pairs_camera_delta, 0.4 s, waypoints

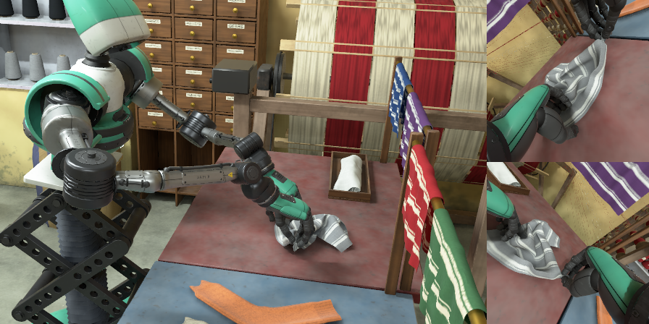R 121 181 1250, 9 91 40, 98 -15 10, 0, tips 16 42 122, 21 57 125, 4 57 124, -13 53 122, -28 55 109. L 106 157 1440, 1 93 38, -92 -14 37, 39, tips 14 -19 124, 21 -73 126, 4 -74 125, -12 -71 122, -28 -73 109. Base. Camera 1513, 3 -92 -39

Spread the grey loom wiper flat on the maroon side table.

R: position x=+1 y=+0 z=+0 thumb thumb_x=+0 thumb_y=+5 thumb_z=-2 index index_x=+0 index_y=-4 index_z=-1 middle middle_x=+0 middle_y=+0 middle_z=+0 ring ring_x=+0 ring_y=+0 ring_z=+0 little little_x=+0 little_y=+0 little_z=+0 | L: position x=+3 y=+4 z=+1 rotation rx=+0.0 ry=+0.0 rz=-0.1 grip=-19 thumb thumb_x=+1 thumb_y=-14 thumb_z=-3 index index_x=+0 index_y=+8 index_z=-2 middle middle_x=+0 middle_y=+6 middle_z=-1 ring ring_x=+0 ring_y=+5 ring_z=+0 little little_x=+0 little_y=+5 little_z=+0 | base forward=+0 left=+0 turn_left=+0.0
